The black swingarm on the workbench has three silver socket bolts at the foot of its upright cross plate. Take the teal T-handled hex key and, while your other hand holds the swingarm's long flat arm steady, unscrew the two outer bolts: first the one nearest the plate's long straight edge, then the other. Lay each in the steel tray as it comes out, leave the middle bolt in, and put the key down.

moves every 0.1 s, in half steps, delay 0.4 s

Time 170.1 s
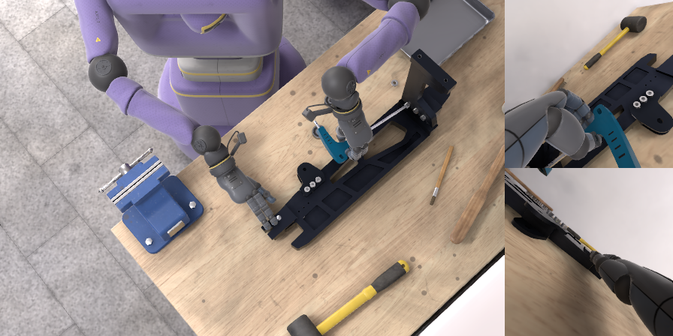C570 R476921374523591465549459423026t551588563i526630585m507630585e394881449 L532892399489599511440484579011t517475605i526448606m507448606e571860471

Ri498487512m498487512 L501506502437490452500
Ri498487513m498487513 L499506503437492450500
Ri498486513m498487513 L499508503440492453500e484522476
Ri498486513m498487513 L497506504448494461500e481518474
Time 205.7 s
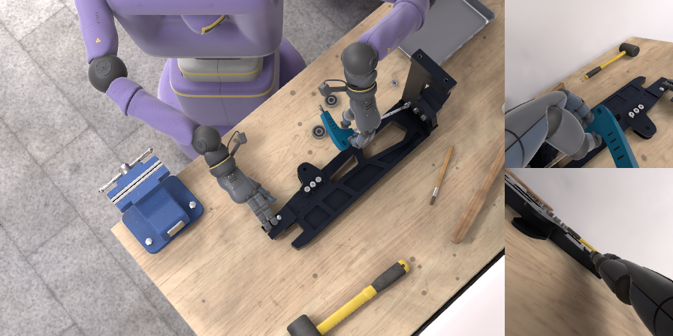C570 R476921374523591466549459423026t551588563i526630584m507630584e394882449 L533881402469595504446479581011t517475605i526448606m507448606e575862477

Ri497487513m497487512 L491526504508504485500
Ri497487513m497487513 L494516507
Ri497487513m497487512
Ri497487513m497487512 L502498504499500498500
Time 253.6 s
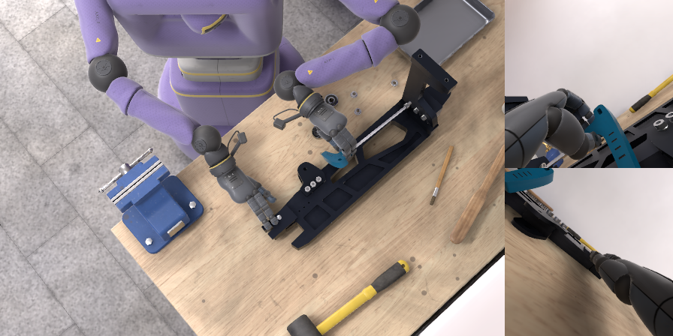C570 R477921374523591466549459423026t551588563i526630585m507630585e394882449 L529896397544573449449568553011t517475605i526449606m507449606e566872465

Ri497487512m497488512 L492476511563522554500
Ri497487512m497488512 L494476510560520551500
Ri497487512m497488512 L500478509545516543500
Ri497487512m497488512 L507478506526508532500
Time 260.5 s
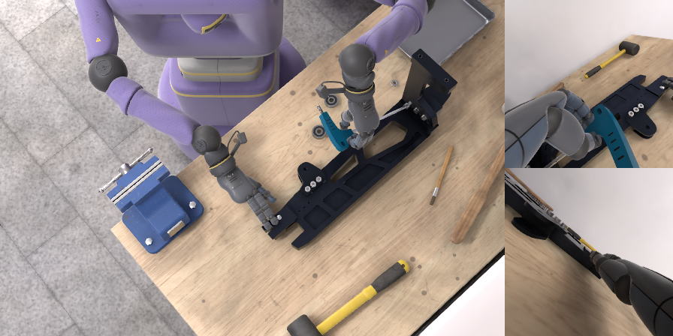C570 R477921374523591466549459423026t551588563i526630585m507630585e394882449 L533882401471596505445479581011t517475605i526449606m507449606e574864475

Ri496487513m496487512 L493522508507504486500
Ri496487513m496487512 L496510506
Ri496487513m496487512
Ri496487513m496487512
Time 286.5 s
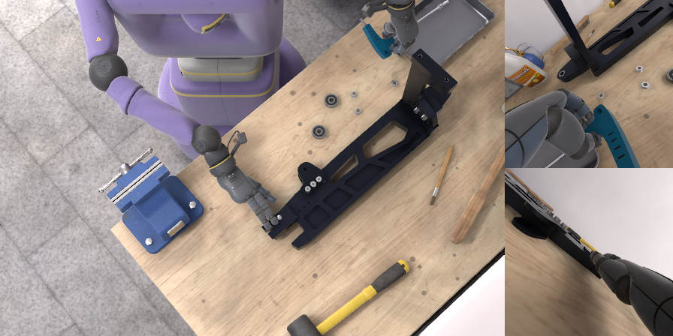C570 R477921374523591466549459423026t551588563i526630584m507630584e394881449 L566901470471593521440465572011t517475605i526448606m507448606e580878548

Ri496486513m496487513 L498504501
Ri496486513m496487513
Ri496486513m496487513 L498500501
Ri496486513m496487513
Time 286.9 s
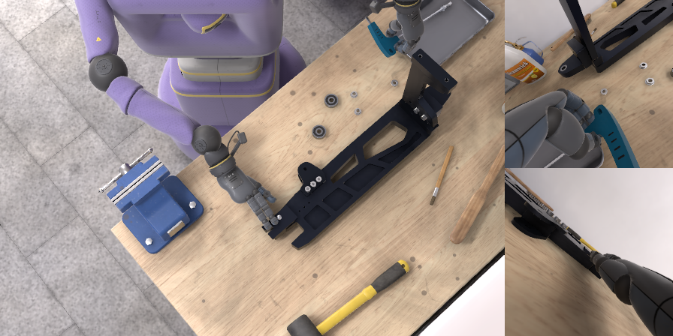C570 R477921374523591466549459423026t551588563i526630584m507630584e394881449 L567903471469593519441465573011t517475605i526448606m507448606e579879551

Ri496486513m496487513
Ri496486513m496487513
Ri496486513m496487513
Ri496486513m496487513 L498496501499500503500
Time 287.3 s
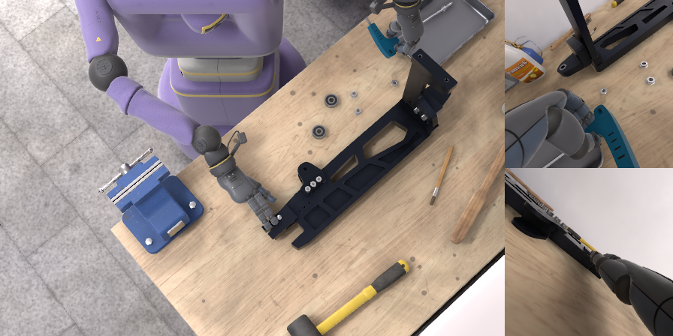C570 R477921374523591466549459423026t551588563i526630584m507630584e394881449 L567904471469593519441465573011t517475605i526448606m507448606e578879551

Ri496486513m496487513
Ri496486513m496487513 L501492502497498504500
Ri496486513m496487513 L501488502495500504500
Ri496486513m496487513 L501484502494500507500
Ri496486513m496487513 L499482503493500508500
Ri496486513m496486513 L498480501493500508500
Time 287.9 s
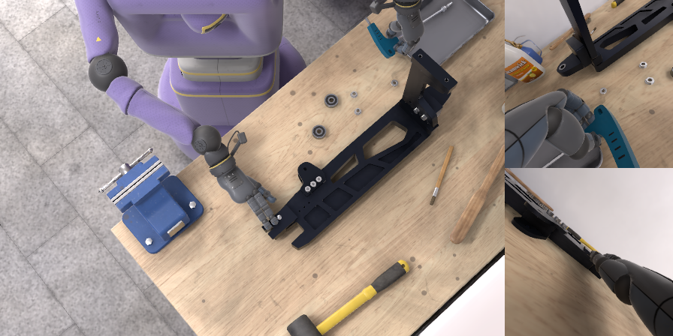C570 R477921374523591466549459423026t551588563i526630584m507630584e394881449 L567903471467593518441465573011t517475605i526448606m507448606e578880551

Ri496486513m496486513 L495480498494500507500
Ri496486513m496487513 L494482496496500506500
Ri496486513m496487513 L489484492
Ri496486513m496487513 L486484489499500498500
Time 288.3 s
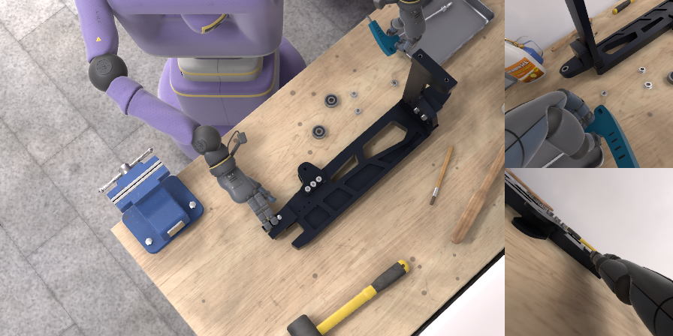C570 R477921374523591466549459423026t551588563i526630584m507630584e394881449 L567901471463592515443465574011t517475605i526448606m507448606e577881553

Ri496486513m496487513 L481484489504500494500
Ri496486513m496487513 L481484489507500492500
Ri496486513m496487513 L486486489506500493500
Ri496486513m496487513 L490490494504500494500
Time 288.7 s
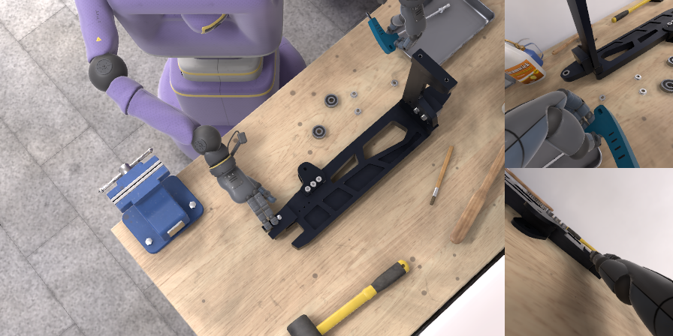C570 R477921374523591466549459423026t551588563i526630585m507630585e394881449 L565897469460591513444465575011t517475605i526448606m507448606e579880551

Ri496486513m496487513 L494494496503500496500
Ri496486513m496487513
Ri496486513m496487513
Ri496486513m496487513
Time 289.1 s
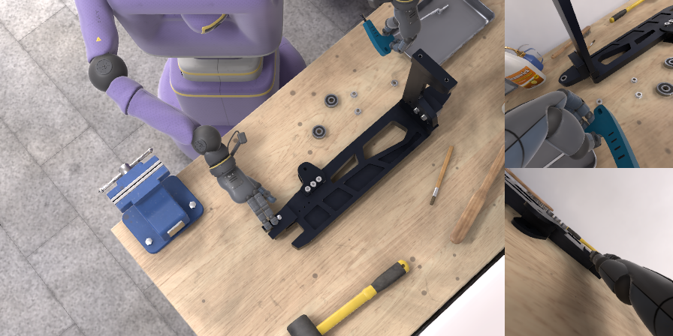C570 R477921374523591466549459423026t551588563i526630585m507630585e394881449 L563895467465592516442465574011t517475605i526448606m507448606e581877545

Ri496486513m496487513 L498498501t505463481
Ri496486513m496487513 L492498497503500496500
Ri496486513m496487513 L484498490506500493500
Ri496486513m496487513 L472500478508500489500
Ri496486513m496487513 L459500471509500487500
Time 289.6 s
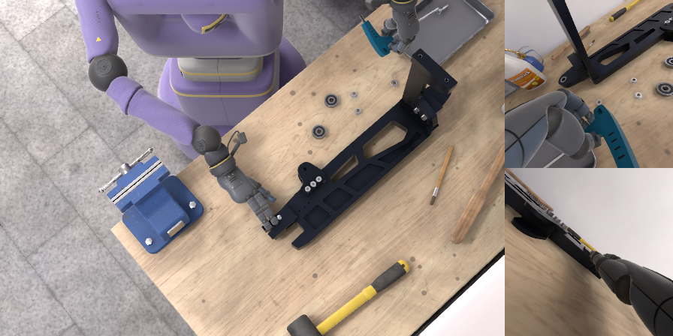C570 R477921374523591466549459423026t551588563i526630585m507630585e394881449 L562894467466592517442465574011t517475605i526448606m507448606e581877545

Ri496486513m496487513 L445500460512500483500
Ri496486513m496487513 L437500450511500481500
Ri496486513m496487513 L426498442509500482500
Ri496486513m496487513 L421498440506500484500
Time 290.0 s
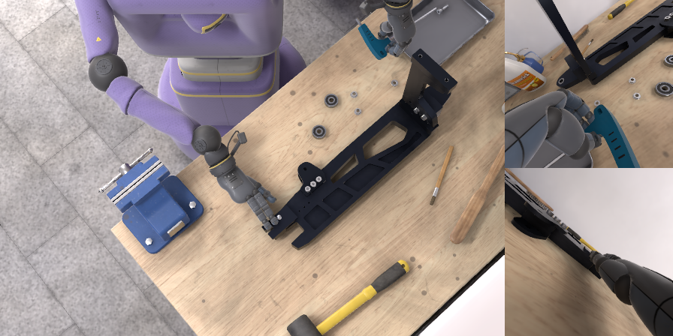C570 R477921374523591466549459423026t551588563i526630585m507630585e394881449 L558895464471593521440465572011t517475605i526448606m507448606e584873536

Ri496486513m496487513 L418498439498498486500
Ri496486513m496487513 L418496439489498485500e470480372
Ri496486513m496487513 L418494439483500484500
Ri496486513m496487513 L418494439479500483500e449474387
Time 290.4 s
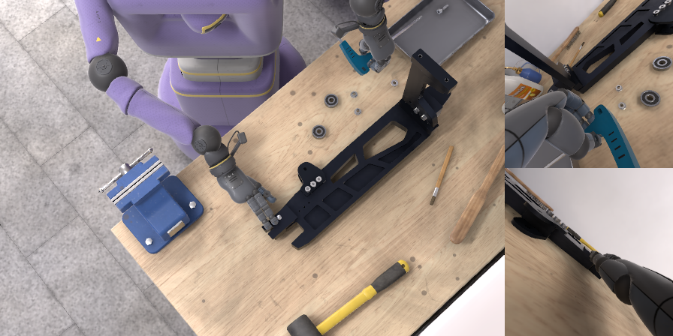C570 R477921374523591466549459423026t551588563i526630585m507630585e394881449 L543895452485595529435469569011t517475605i526448606m507448606e586867508

Ri496486513m496487513 L421496440475500481500e443464399
Ri496486513m496487513 L424496439473500480500e434456407
Ri496486513m496487513 L438496434472500478500e436460422
Ri496486513m496487512 L454498431472500478500e439464438
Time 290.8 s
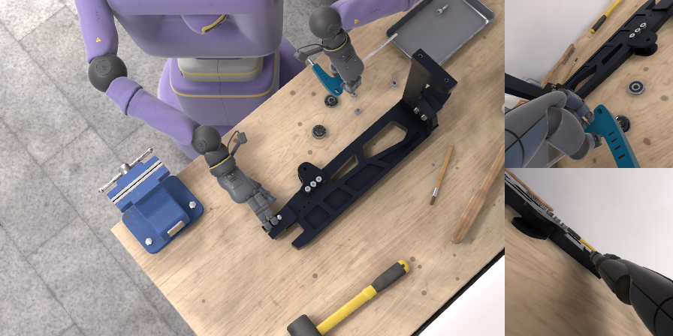C570 R477921374523591466549459423026t551588563i526630585m507630585e394881449 L526895438497598518432485571011t517475605i526448606m507448606e578862482

Ri496486513m496487512 L472498427475502481500e448466456
Ri496486513m496487512 L489498426479504483500e459468475
Ri496487512m496487512 L511498426485506492500e487478495
Ri496487513m496487512 L530494428490508498500e510492511
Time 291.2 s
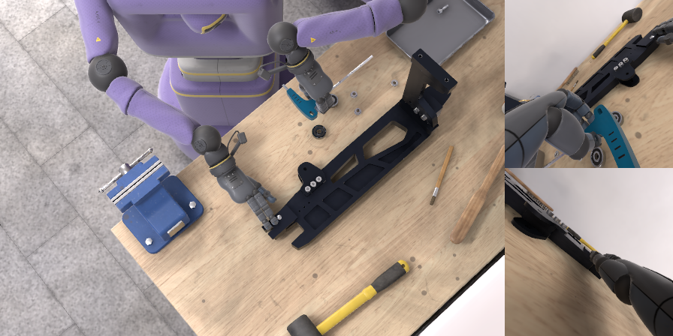C570 R477921374523591466549459423026t551588563i526630585m507630585e394881449 L513895423513599497431511572011t517475605i526448606m507448606e564854464

Ri496487513m496487512 L545492436498514505500e527506525
Ri496487513m496487512 L551492445504518514500
Ri496487513m496487512 L553490457509520520500
Ri496487513m496487513 L552490464514520520500
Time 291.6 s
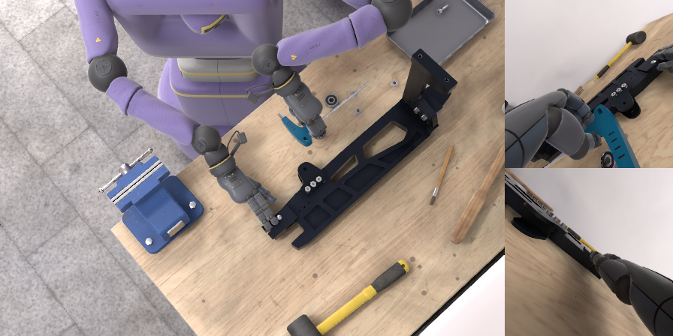C570 R477921374523591466549459423026t551588563i526630585m507630585e394881449 L514895409520597486435524572011t517475605i526448606m507448606e560849462

Ri496487513m496487513 L544490472513518518500
Ri496487513m496487513 L534492479511514515500
Ri496486513m496487513 L523494489508510512500
Ri496486513m496487512 L513494494505506506500
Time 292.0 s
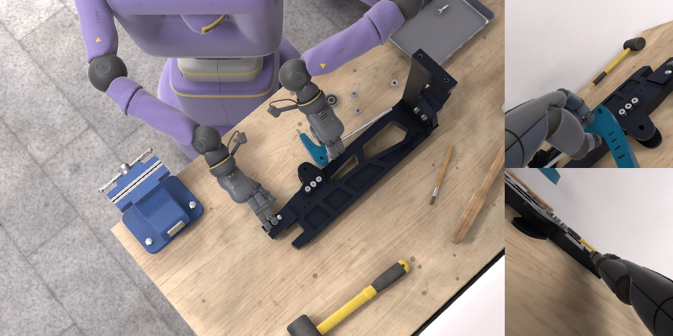C570 R477921374523591466549459423026t551588563i526630584m507630584e394881449 L524893398508599489443514581011t517475605i526448606m507448606e568852470

Ri496486513m496487512 L505496497502504504500
Ri496487513m496487512
Ri496487513m496487512
Ri496487512m496488512
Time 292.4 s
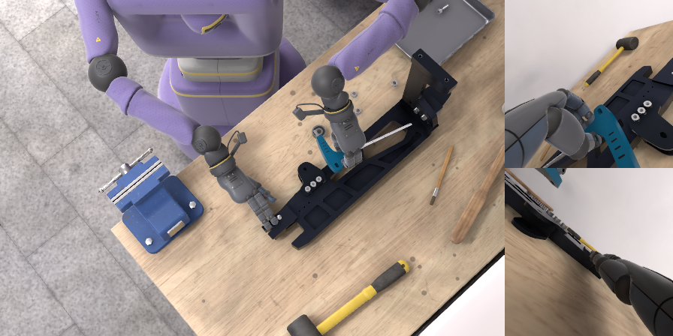C570 R477921374523591466549459423026t551588563i526630585m507630585e394881449 L531892393497600497450501587011t517475605i526448606m507448606e571854474

Ri496487513m496487512
Ri496487513m496487512
Ri496487513m496487512 L505488502497498504500
Ri496487513m496487512 L519470507493494512500
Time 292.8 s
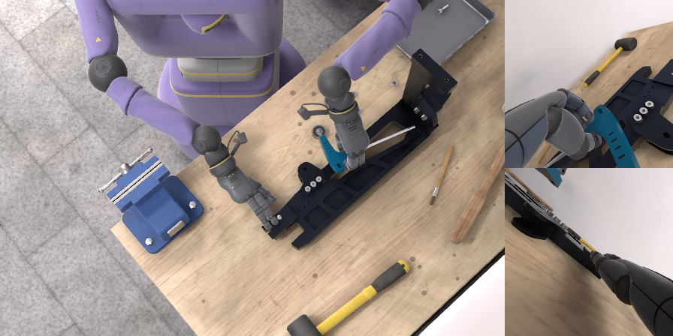C570 R477921374523591466549459423026t551588563i526630585m507630585e394881449 L532892393496600497451501587011t517475605i526448606m507448606e572854474

Ri496487513m496487512 L528456509490494520500
Ri496487513m496487512 L533452509486494522500
Ri496487513m496487512 L525462506488494517500
Ri496487513m496487512 L511480504
Ri496487513m496487512
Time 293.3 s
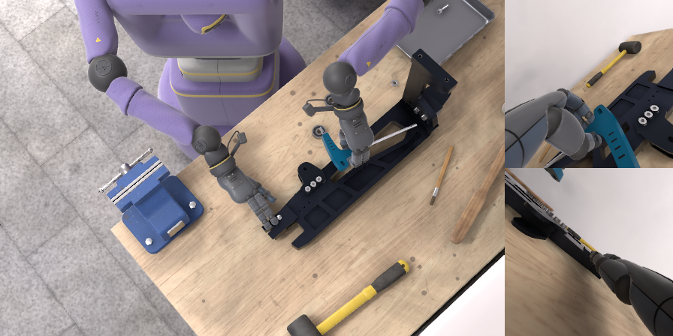C570 R477921374523591466549459423026t551588563i526630585m507630585e394881449 L535887394488599492448500585011t517475605i526448606m507448606e575855478

Ri496487513m496487512
Ri496487513m496487512
Ri496487513m496488512 L499498503
Ri496487513m496488512 L500502504
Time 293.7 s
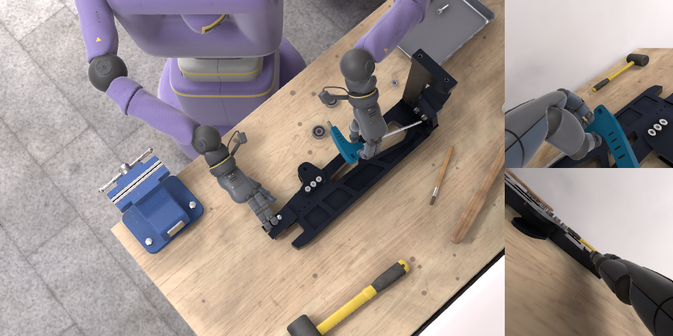C570 R477921374523591466549459423026t551588563i526630585m507630585e394881449 L538882394481597487446501584011t517475605i526448606m507448606e577856482

Ri496487513m496487512 L501502506
Ri496487513m496487512 L503500505
Ri496487513m496487513 L503498505
Ri496487513m496487512 L500496504
Ri496487513m496487512 L500494504
Ri496487513m496487512 L501490506
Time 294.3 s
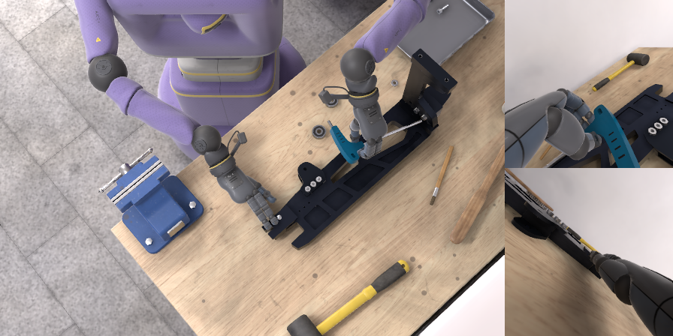C570 R477921374523591466549459423026t551588563i526630584m507630584e394881449 L539883395481597487446501584011t517475605i526448606m507448606e578857483

Ri496487513m496487512 L499490507501500502500
Ri496487513m496487512 L497490508
Ri496487513m496487512 L497494504502498499500
Ri496487513m496487512 L497498499503498496500
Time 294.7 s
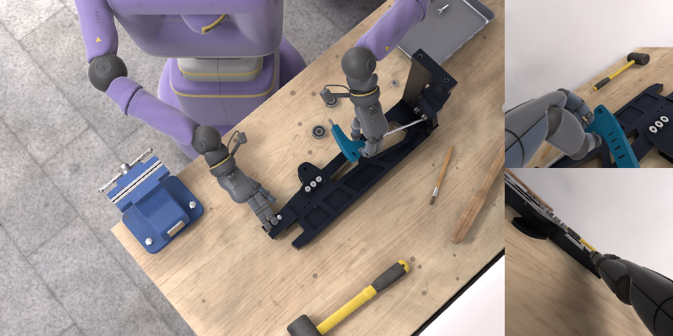C570 R477921374523591466549459423026t551588563i526630585m507630585e394881449 L539882396481597487446501584011t517475605i526448606m507448606e578857484

Ri496487513m496487512 L498508492506496493500
Ri496487513m496487512 L499520485509492487500
Ri496487512m496487512 L499528480511488486500
Ri496487512m496487512 L501530479513488485500
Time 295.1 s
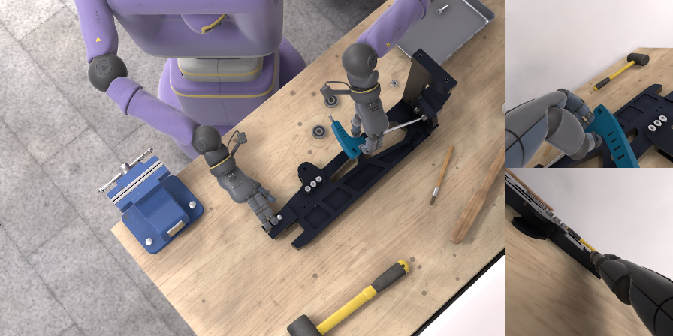C570 R477921374523591466549459423026t551588563i526630585m507630585e394881449 L539881397481597488445500584011t517475605i526448606m507448606e578856484

Ri496487512m496487512 L500530487510492484500
Ri496487513m496487512 L496530495506500484500
Ri496487513m496487512 L495522503503502488500
Ri496487513m496487512 L495508503502502495500
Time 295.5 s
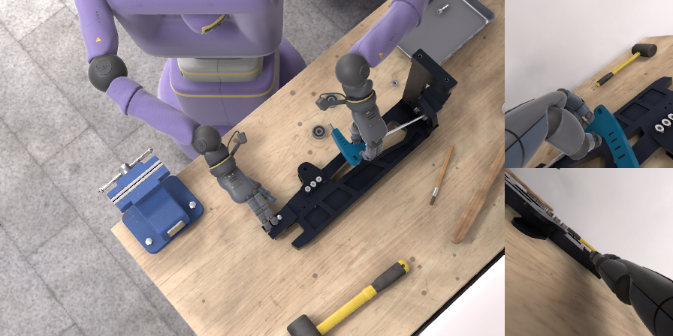C570 R477921374523591466549459423026t551588563i526630585m507630585e394881449 L540887393492600495439499579011t517475605i526448606m507448606e574855477

Ri496487513m496487512
Ri496487513m496487512
Ri496487513m496487513
Ri496487513m496487513 L497498499
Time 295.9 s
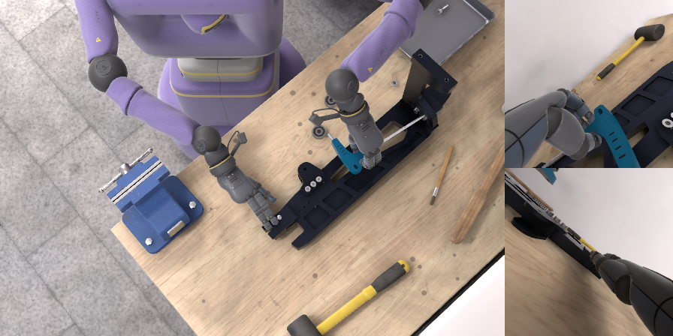C570 R477921374523591466549459423026t551588563i526630584m507630584e394881449 L540892393500600498439502579011t517475605i526448606m507448606e572855474

Ri496487513m496487513 L494498496
Ri496486513m496487513 L488498493
Ri496486513m496487513 L481498493500502500500
Ri496486513m496487513 L478496500499508503500
Ri496486513m496487513 L473496508500514504500e504496503
